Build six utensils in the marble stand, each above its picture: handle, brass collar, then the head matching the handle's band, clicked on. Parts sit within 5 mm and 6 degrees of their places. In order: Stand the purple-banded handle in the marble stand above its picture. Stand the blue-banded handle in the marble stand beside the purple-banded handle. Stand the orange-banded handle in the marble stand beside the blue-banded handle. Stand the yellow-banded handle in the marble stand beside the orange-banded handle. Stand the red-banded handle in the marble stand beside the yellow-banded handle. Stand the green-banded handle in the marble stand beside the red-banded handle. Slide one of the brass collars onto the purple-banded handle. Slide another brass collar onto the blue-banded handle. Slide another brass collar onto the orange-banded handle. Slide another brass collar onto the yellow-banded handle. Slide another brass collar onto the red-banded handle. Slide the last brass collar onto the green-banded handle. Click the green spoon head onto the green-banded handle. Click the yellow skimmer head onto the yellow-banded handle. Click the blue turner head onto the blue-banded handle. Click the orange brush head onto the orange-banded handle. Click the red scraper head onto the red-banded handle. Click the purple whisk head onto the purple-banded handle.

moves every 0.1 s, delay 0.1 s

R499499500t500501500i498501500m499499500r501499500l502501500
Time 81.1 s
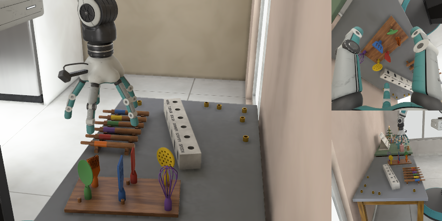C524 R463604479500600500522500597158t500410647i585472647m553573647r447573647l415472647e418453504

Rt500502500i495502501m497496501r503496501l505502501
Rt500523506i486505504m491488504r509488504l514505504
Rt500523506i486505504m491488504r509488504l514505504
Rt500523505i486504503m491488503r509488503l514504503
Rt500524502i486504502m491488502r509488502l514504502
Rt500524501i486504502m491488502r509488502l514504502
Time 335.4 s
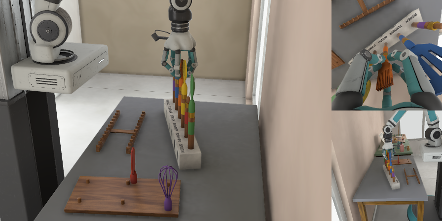C524 R513613581502600500599498512029t500478644i521490644m512519644r487519645l479491644e433485574

Rt500495501m504504501r497504501
Rt500498501l497500501
Rt500499501i501500501r499501501
Ri501500501
hold
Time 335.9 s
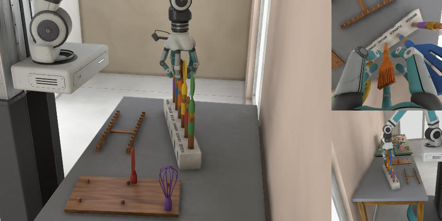C524 R513613581502600500599498512048t500468646i530490646m519526646r481526646l469490646e433485574

hold
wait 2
R497488499t500502500i498501500m499498501r501498500l502501500
R496475499t500503499i495502498m498497499r503496498l505502498
R496462499t500501500i498501500m500499500r501499500l501500500
R497455498t500501499i498501499m499498499r501498499l502500499
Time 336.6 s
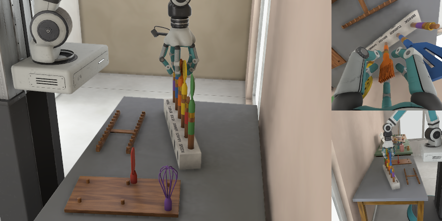C524 R512608581502600500599498512045t500469646i529491646m518525646r482525646l471491646e429484574

R496458492t500505498i493502497m495494497r504494497l507502497
R493466485500501501500t500500501i499500500m499500500r500499500l500500501
R488475472500502501500t500503500i496501499m498497499r502497499l503501499
R483483460500502500500t500498501i504499502m502503502r498504502l496499502
R480492454500502500500
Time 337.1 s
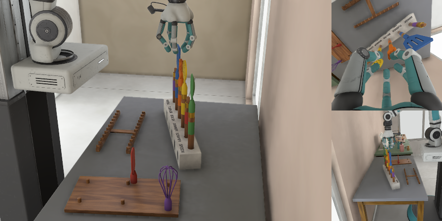C524 R509588574501600500599499511039t500471646i525492645m516522645r484521645l474491645e416482572

R479499453499502501500
R479506452499502501500r499501501
R479512452500502500500
R480516454499502500500
R481519455499503501500
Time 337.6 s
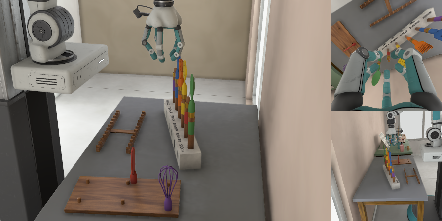C524 R498588549501600501600499507043t500470646i528491646m517524646r483524647l472491646e409482572

R481523456
R482525457499502500500
R482527458499502500500
R482530459499502500500
R483532461499503500500
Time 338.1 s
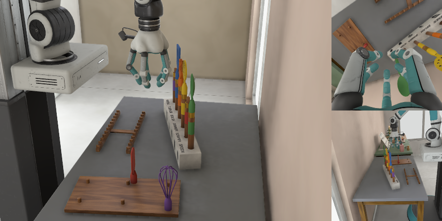C524 R489601525501600501600499502043t500470646i528491646m517524646r482524647l472491646e415482568

R484533462
R484534463499502501500
R484535464499502501500
R486533467499502500500
R488530472499502500500
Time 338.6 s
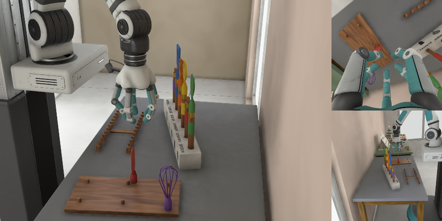C524 R480619504500600501600500498043t500470646i528491646m517524646r482524647l472491646e427486554

R491523480
R494515488499501500500
R497507494
hold
hold
